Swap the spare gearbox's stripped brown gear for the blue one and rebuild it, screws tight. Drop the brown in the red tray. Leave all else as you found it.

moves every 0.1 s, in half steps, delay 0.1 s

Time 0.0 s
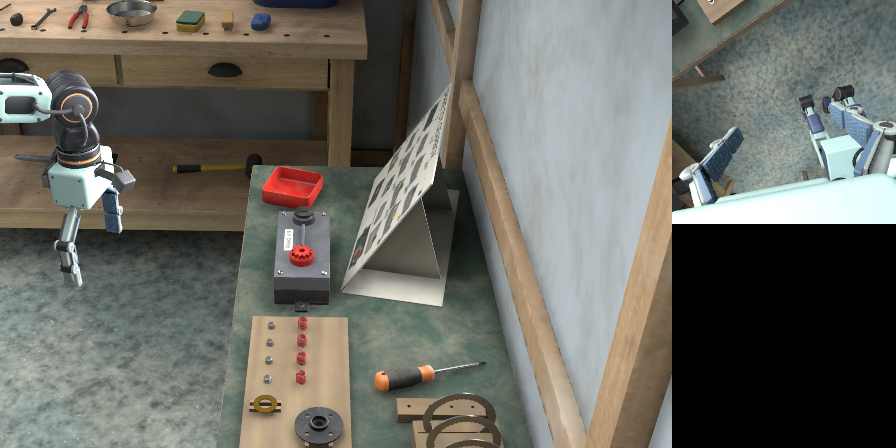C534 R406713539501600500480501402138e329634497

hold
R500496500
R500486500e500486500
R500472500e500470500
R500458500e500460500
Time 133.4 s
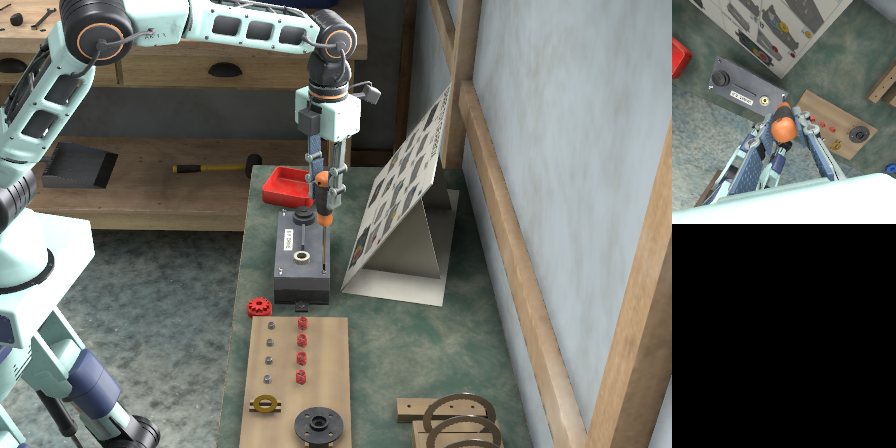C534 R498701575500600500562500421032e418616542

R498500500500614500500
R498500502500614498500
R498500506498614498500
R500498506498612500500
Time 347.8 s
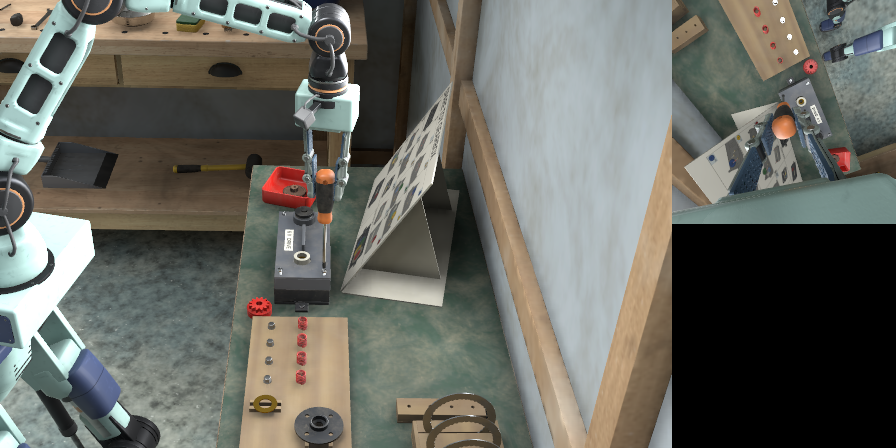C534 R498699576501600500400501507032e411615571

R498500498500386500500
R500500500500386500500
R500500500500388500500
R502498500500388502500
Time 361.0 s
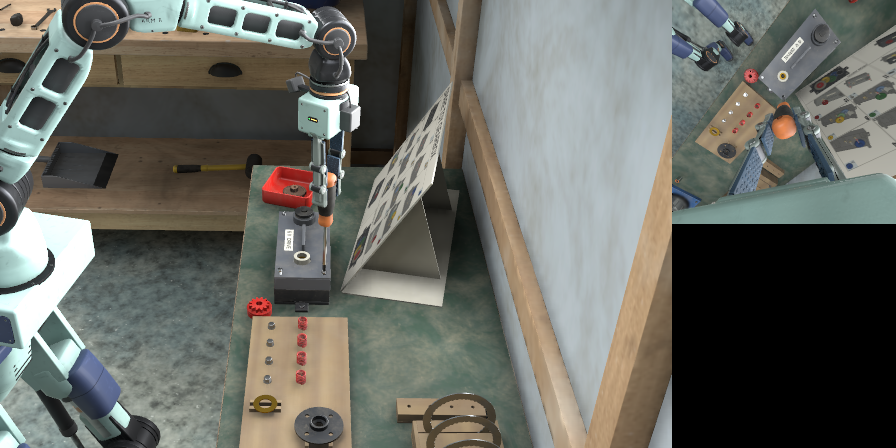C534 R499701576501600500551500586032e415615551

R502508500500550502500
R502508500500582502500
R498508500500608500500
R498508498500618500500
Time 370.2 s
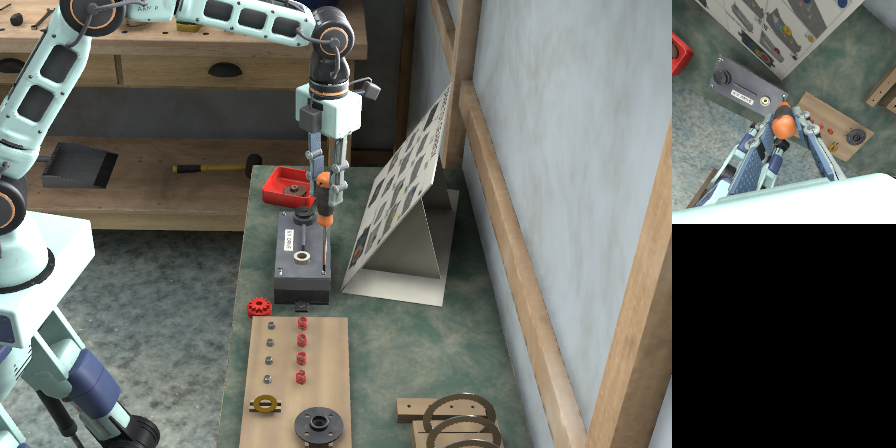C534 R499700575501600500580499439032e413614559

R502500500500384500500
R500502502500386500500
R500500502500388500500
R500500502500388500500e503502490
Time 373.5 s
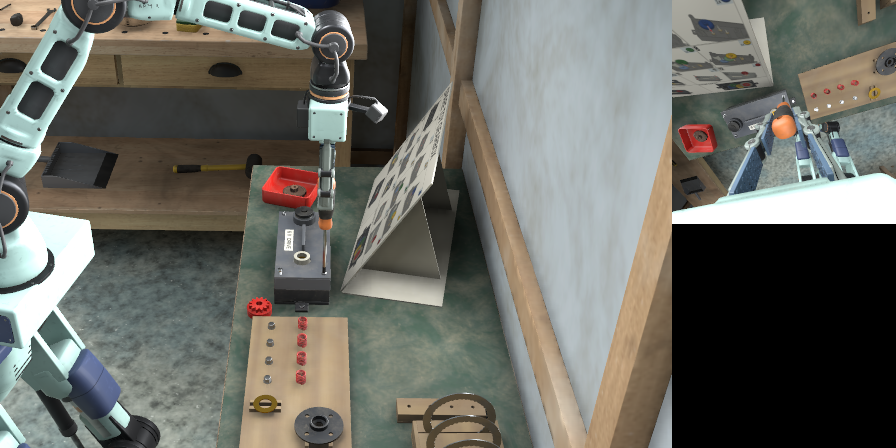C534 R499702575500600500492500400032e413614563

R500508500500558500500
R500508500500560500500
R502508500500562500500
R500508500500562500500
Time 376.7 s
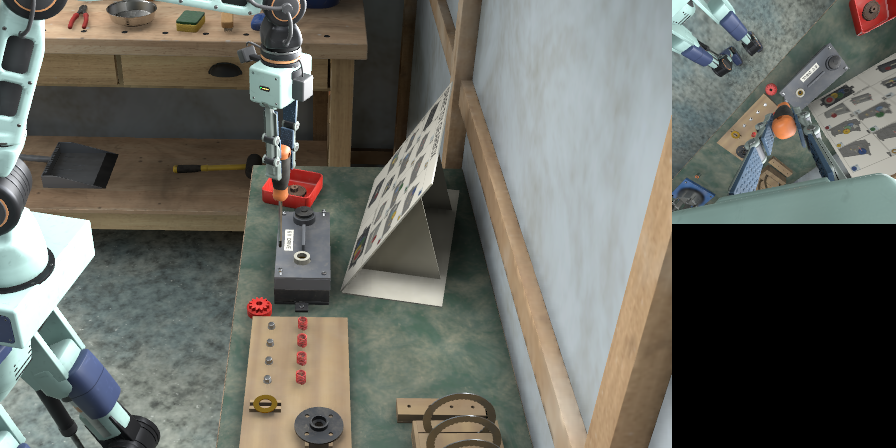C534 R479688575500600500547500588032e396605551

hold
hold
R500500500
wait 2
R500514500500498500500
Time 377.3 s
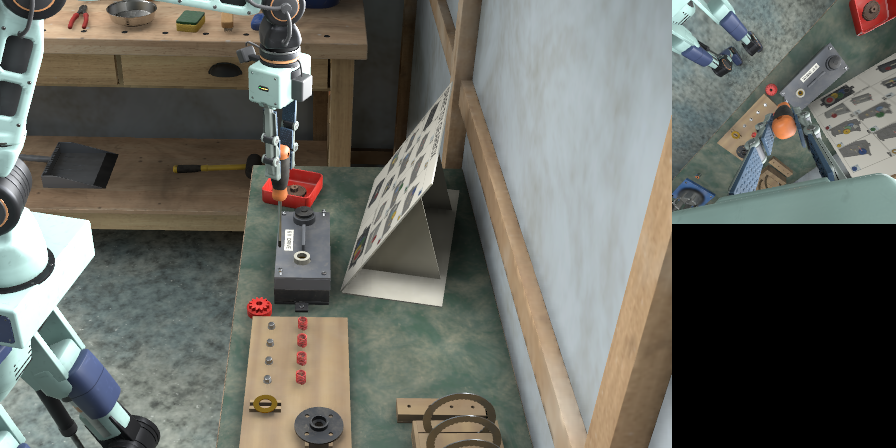C534 R479688575500600500547500588032e395605551

R500530498
R500538498
R500538500
R498532500
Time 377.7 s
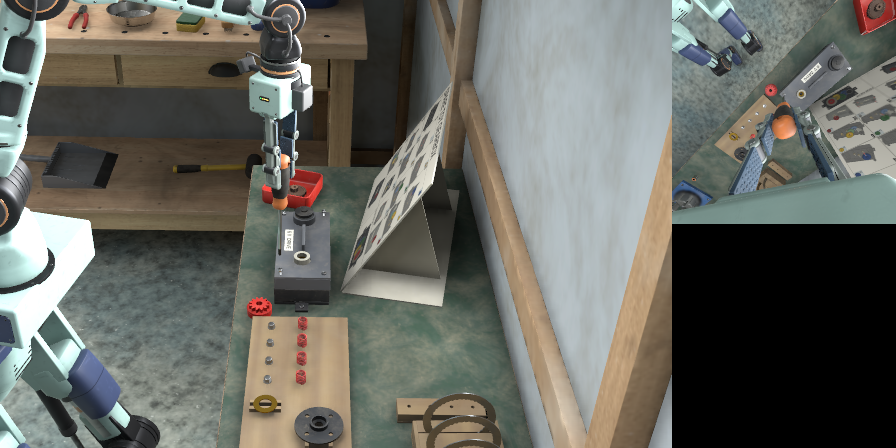C534 R479693575500600500546500589032e396605551

R498522500
R500514500
R500512500
R500510500
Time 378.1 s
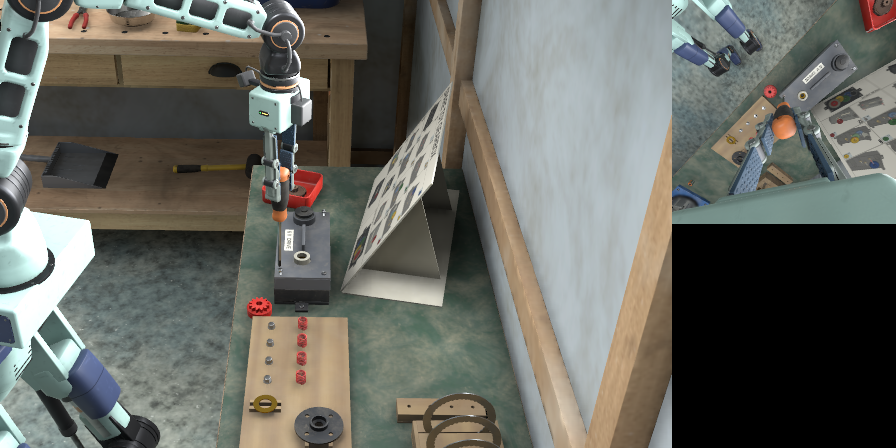C534 R479699575500600500546500589032e397605551

R500508500
R500508500
R498510498500504500500
R498510498500526500500
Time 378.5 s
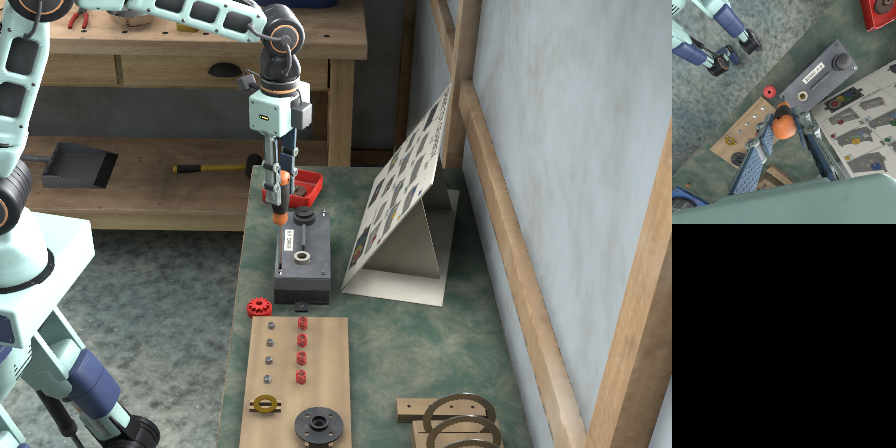C534 R479700575500600500546500589032e398605551

R498510498500552500500
R502510498500582502500
R502510502498606502500
R502510500498618502500
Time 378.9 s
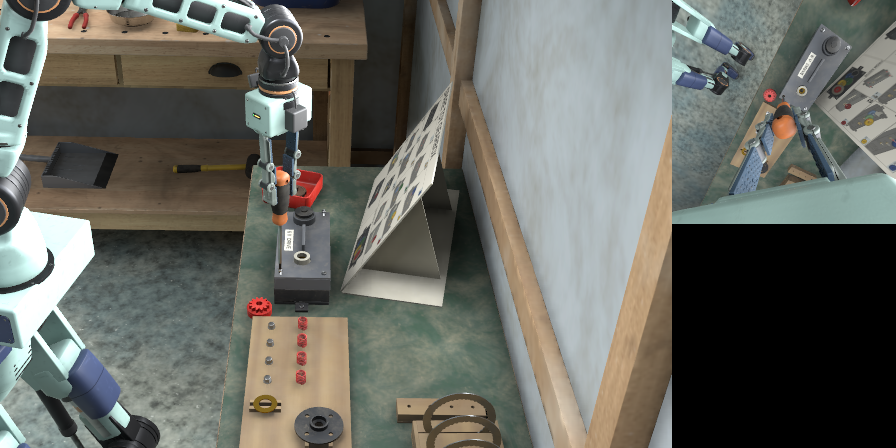C534 R479700575501600501575499566032e397605552

R498510500498620500500
R498512498500620500500
R498512498500620500500
R498512500500622500500
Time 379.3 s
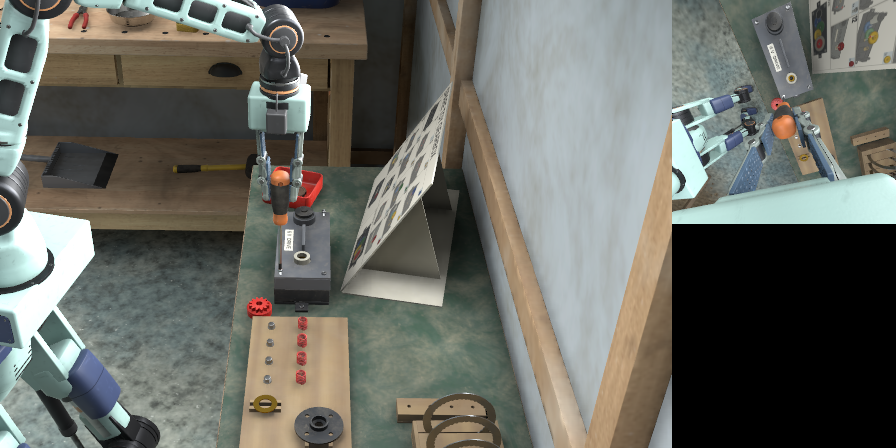C534 R479700575501600500599499484032e397605554

R498512502498620500500
R498512502498620500500
R502510498500620502500
R500510500500620500500
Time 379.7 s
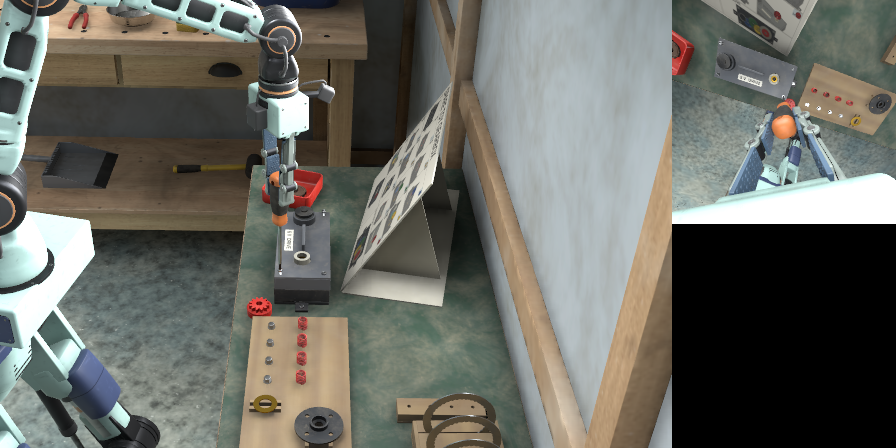C534 R479700575501600499548499412032e396605555

R498510500500622500500
R498510502498622500500
R498510500500620500500e499502518
R500510500500618500500
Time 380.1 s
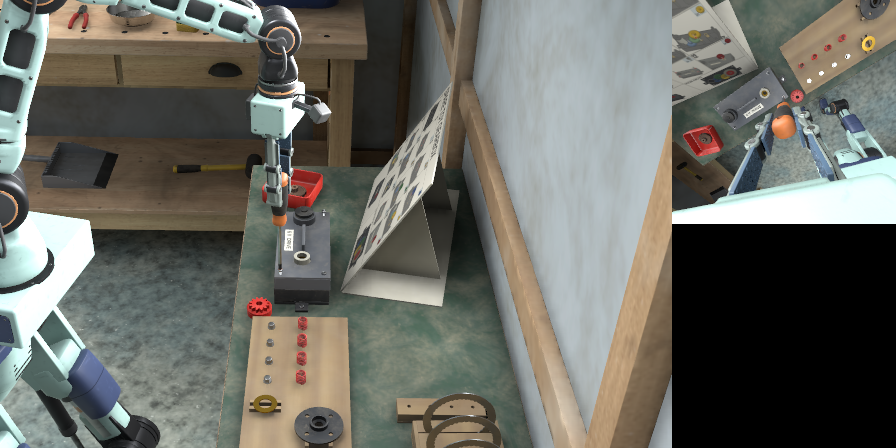C534 R478700575501600500461500408032e396605557

R500510502498622500500
R500510502498622500500
R500510498500622500500
R500510498500620500500
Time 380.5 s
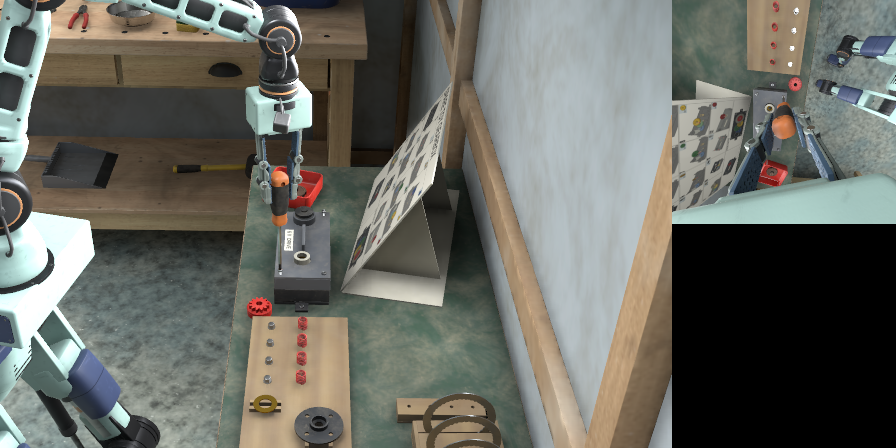C534 R479700575500600500404500472032e395606560

R500510502498612500500
R500510502498572500500
hold
R500510498500504500500
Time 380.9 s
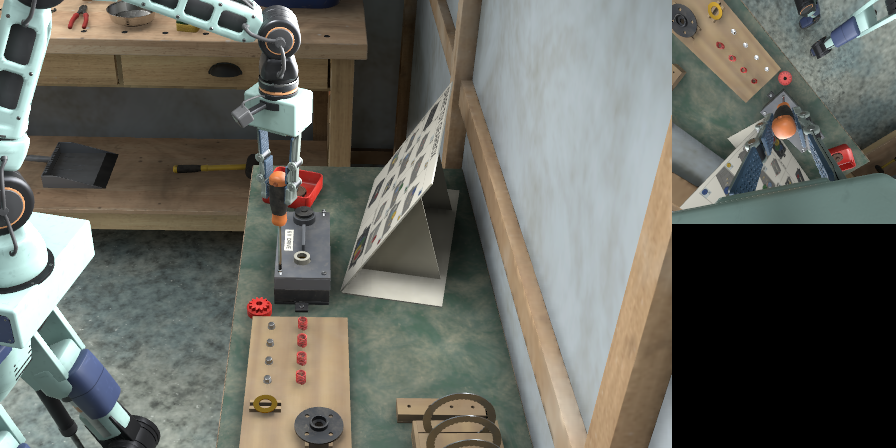C534 R478700575500600500411500545032e395606562

hold
R500508500
R500498500
R500490502498492500500
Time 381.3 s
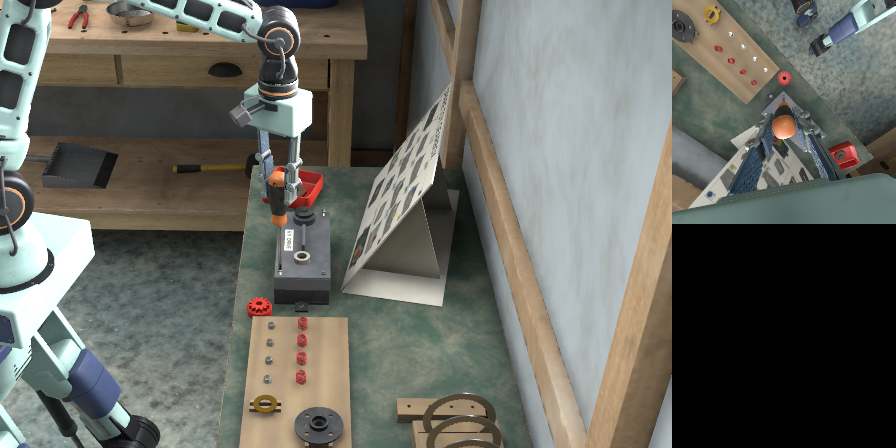C534 R478700575500600500412500547032e395606562

R498488502498452500500
R498494500500410500500
R500500498502390500500
R504500498502388502500
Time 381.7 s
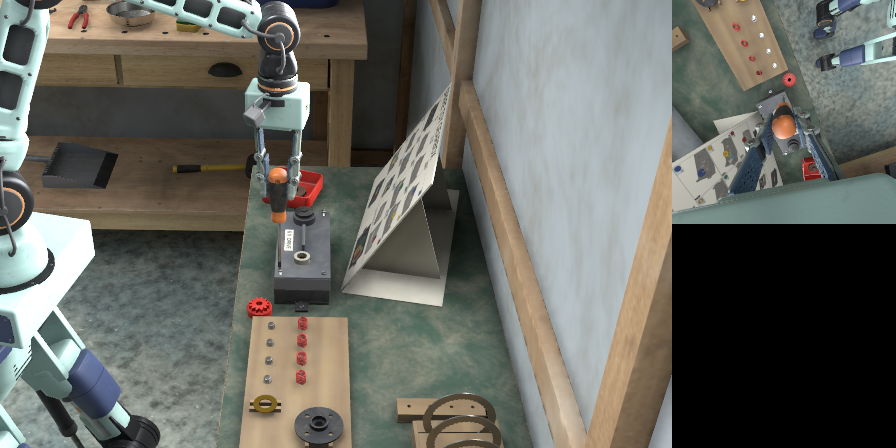C534 R478699575501600500400501503032e394605561

R500500500500388500500
R500500502500386500500
R500498500500386500500
R500500496502386500500
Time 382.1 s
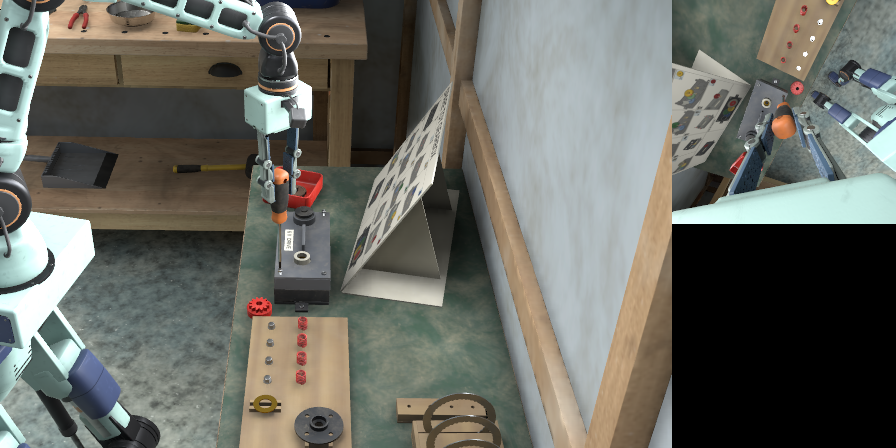C534 R478699575500600500432500426032e395605559

R500500498502388500500
R500498500500388500500
R502498500500386500500
R500500500500386500500
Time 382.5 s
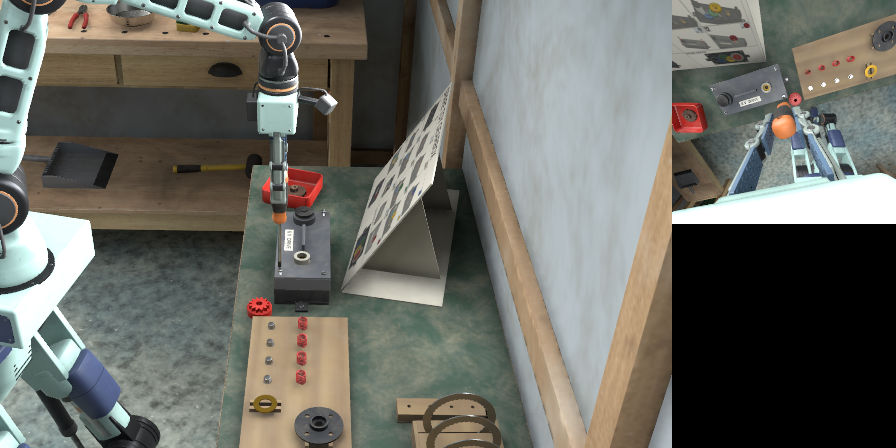C534 R479699575501600500511500401032e395605556

R500500502500386500500
R502500502500386500500
R502500500500386500500
R500500500500388500500e502502500
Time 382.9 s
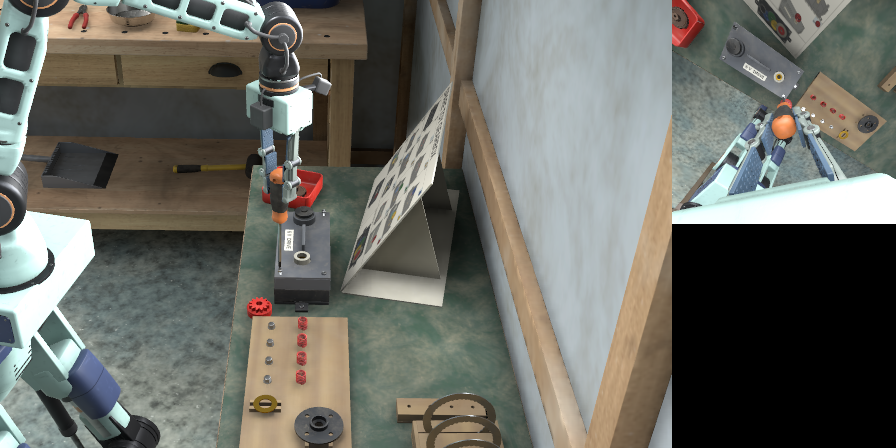C534 R479699575500600500582500443032e396605554

R500500502500388500500
R500500504500386500500
R500500500500386500500
R500500500500386500500
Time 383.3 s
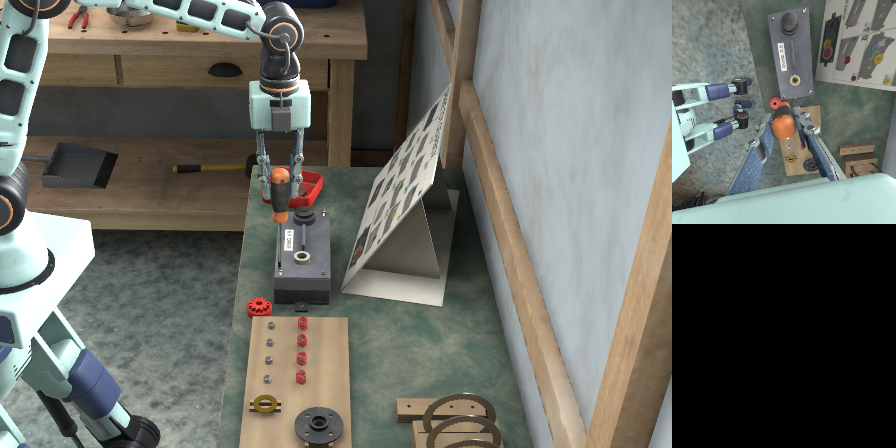C534 R479699575500600500597500525032e397605554

R500502502500386500500
R500502500502394500500
R500500498502434500500
R500498500500476500500
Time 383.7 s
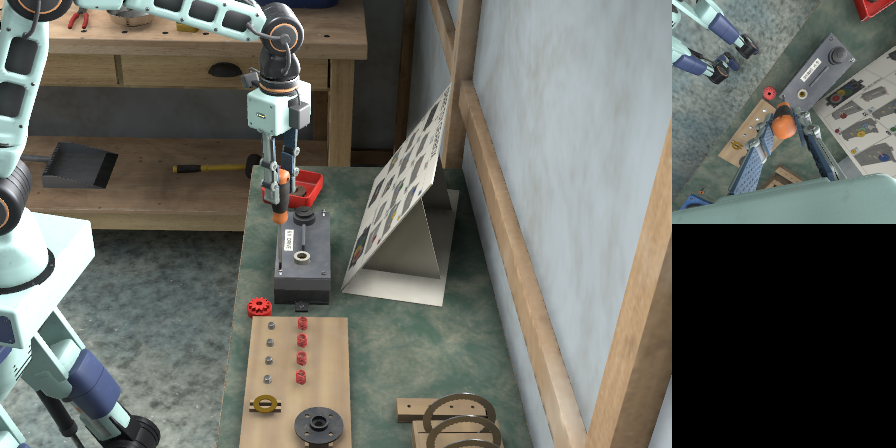C534 R479699575501600500551499586032e397605552

R500500502
hold
hold
hold
R498504500
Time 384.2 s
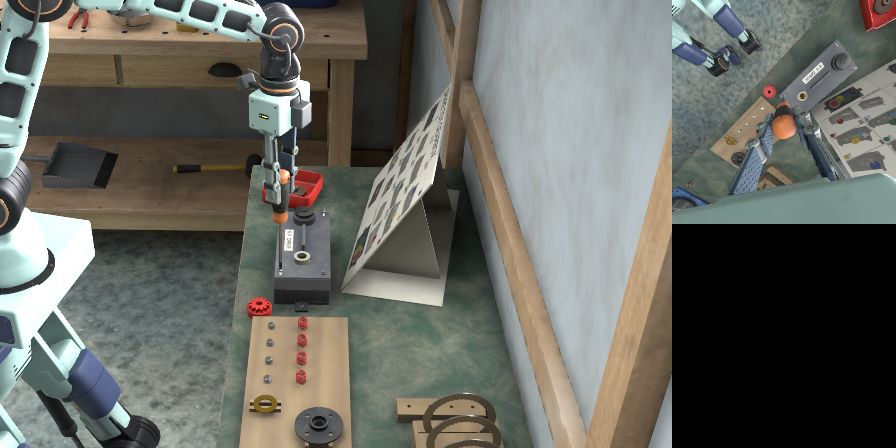C534 R479699575501600500547500588032e397605551

R498510498500504500500
R498508498500524500500
R498506498500550500500
R502506502498582502500
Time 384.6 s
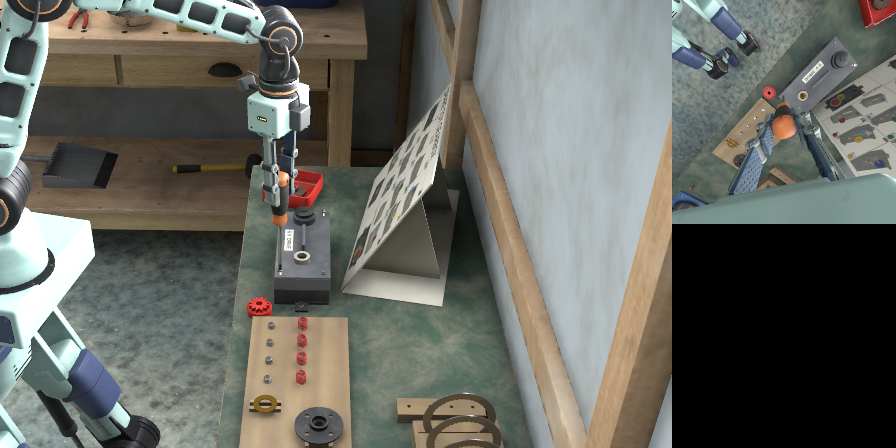C534 R479700575501600500553499585032e397605551

R502506502498606502500
R502506498500620502500
R498506498500620500500
R498506500498620500500
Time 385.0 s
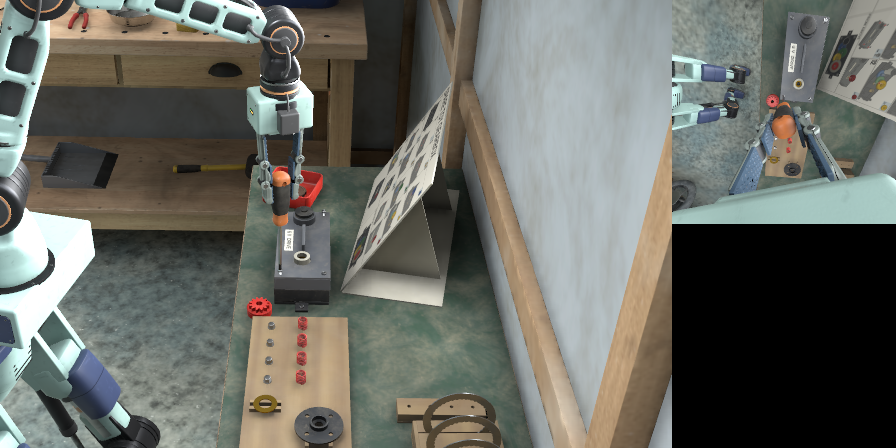C534 R479700575500600500596500527032e397606553

R500506500498620502500
R502506498500620502500
R498506498500620500500
R498506502498620500500
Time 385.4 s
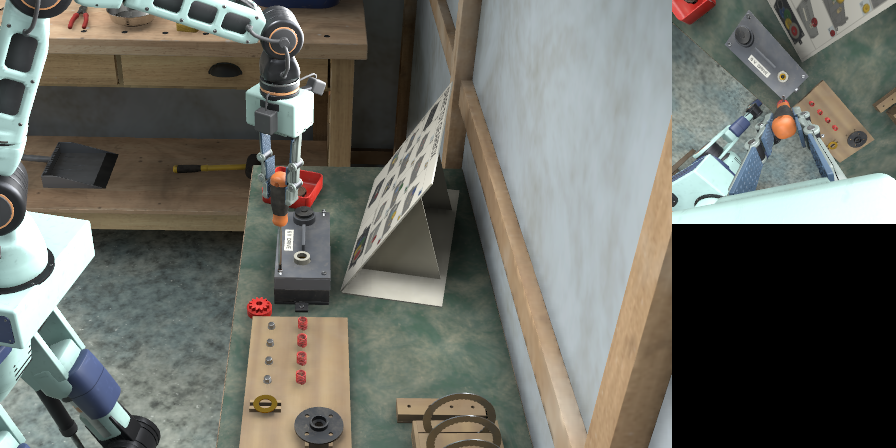C534 R479701575500600500582500442032e397606555

R498506502498622500500
R498506500500620500500e499500516
R498506500500622500500
R498506500500620500500
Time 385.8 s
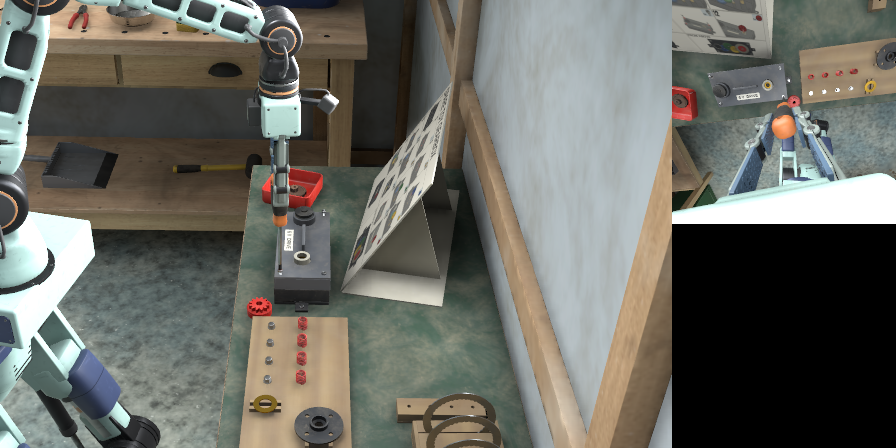C534 R479701575501600500505500400032e396605557

R502506500500620502500
R498506500500620500500
R498506500500622500500
R498506500500620500500
